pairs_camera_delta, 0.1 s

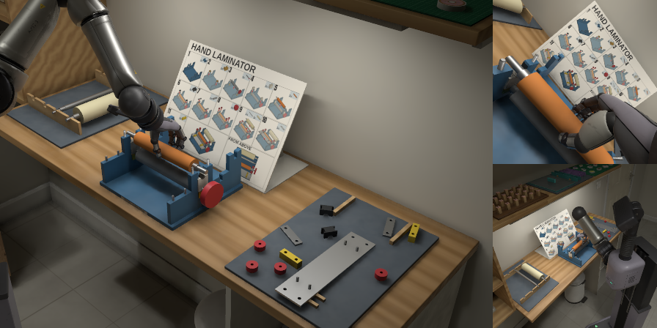R -202 -35 1532, -4 84 54, 65 -39 65, 30, tips 12 18 105, 18 60 105, 3 61 105, -11 61 102. Base. Camera 1779, 2 -84 -54

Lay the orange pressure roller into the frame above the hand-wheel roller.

position x=+0 y=+7 z=+4 rotation rx=+0.5 ry=+0.0 rz=+0.0 grip=-15 thumb thumb_x=+1 thumb_y=+27 thumb_z=-9 index index_x=-1 index_y=-14 index_z=-4 middle middle_x=+1 middle_y=-8 middle_z=-2 ring ring_x=+0 ring_y=-4 ring_z=-1 | base forward=+0 left=+0 turn_left=+0.0
